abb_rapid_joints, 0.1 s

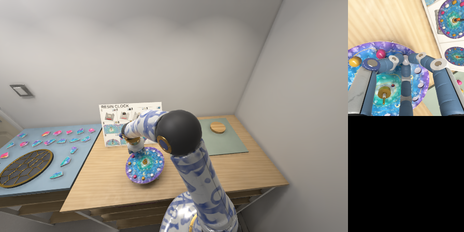R joints -40 25 2 106 -14 35 111, 460 315 94, 28 8 -96, 51 -86 8, 10, tips 0 -13 146, 12 6 146, -11 7 147. Torso joints 530. Base. Camera 25 142 705, 77 -8 -64, -10 -99 0
MoveAbsJ [-40.4,25.1,1.7,106.0,-14.1,34.6,111.1], vmax, fine, tool0;
g_MoveTo 10.0;
Set_thumb [0.0,-12.8,146.1];
Set_index [11.5,6.4,146.3];
Set_middle [-11.2,6.7,147.0];
Set_torso [529.8];
Set_base [0.0,0.0,0.0];

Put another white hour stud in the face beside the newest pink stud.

MoveAbsJ [-40.5,25.5,1.5,106.7,-14.3,33.5,111.3], vmax, fine, tool0;
g_MoveTo 0.0;
Set_thumb [0.0,-2.8,141.1];
Set_index [-1.8,-1.2,138.7];
Set_middle [3.1,-2.7,137.6];
Set_base [-0.1,0.0,0.0];
